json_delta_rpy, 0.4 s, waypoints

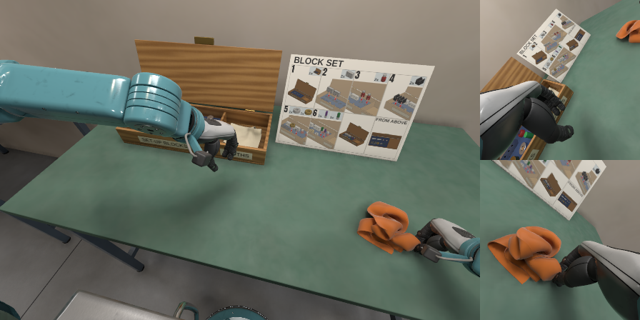R 382 -371 15, 0 0 -100, 94 -34 0, 0, tips 14 47 124, 23 49 125, 4 45 124. L 438 124 152, 0 0 -100, -90 43 0, 34, tips 15 -23 124, 21 -71 126, 4 -71 125. Base. Head 12 48. Camera 149 17 492, 66 14 -74, 21 -98 0

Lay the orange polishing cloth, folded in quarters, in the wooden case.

{"right": {"position": {"x": 7.4, "y": 18.9, "z": 96.4}, "rotation": {"roll": 0.3, "pitch": 2.0, "yaw": 3.4}, "thumb": {"thumb_x": 6.1, "thumb_y": 34.6, "thumb_z": -19.5}, "index": {"index_x": -5.0, "index_y": -25.0, "index_z": -14.2}, "middle": {"middle_x": 2.1, "middle_y": -9.9, "middle_z": -6.2}}, "left": {"position": {"x": 0.3, "y": -0.2, "z": -0.1}, "grip": 0.36, "thumb": {"thumb_x": -0.1, "thumb_y": -0.1, "thumb_z": 0.0}, "index": {"index_x": 0.8, "index_y": -0.4, "index_z": -0.2}, "middle": {"middle_x": 0.0, "middle_y": -0.1, "middle_z": 0.0}}}
